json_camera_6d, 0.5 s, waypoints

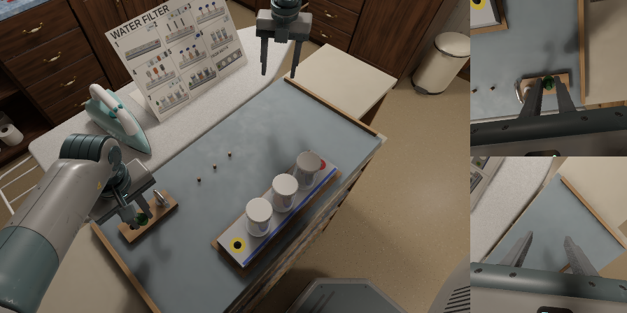R 123 -243 828, 3 55 83, 98 15 -14, 70. L -217 142 671, 3 55 84, -71 60 -37, 25. Base. Camera 738, -3 -55 -83
{"right": {"position": [0.123, -0.243, 0.828], "rotation": [0.202, -0.822, 0.533, 0.979, 0.151, -0.139], "gripper": 0.070}, "left": {"position": [-0.217, 0.142, 0.671], "rotation": [0.701, 0.587, -0.405, -0.713, 0.597, -0.368], "gripper": 0.025}, "base": [0.000, 0.000, 0.000]}

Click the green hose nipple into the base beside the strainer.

{"right": {"position": [0.123, -0.243, 0.828], "rotation": [0.202, -0.822, 0.532, 0.979, 0.151, -0.138], "gripper": 0.070}, "left": {"position": [-0.034, 0.175, 0.649], "rotation": [0.700, 0.583, -0.412, -0.713, 0.598, -0.366], "gripper": 0.012}, "base": [0.000, 0.000, 0.000]}
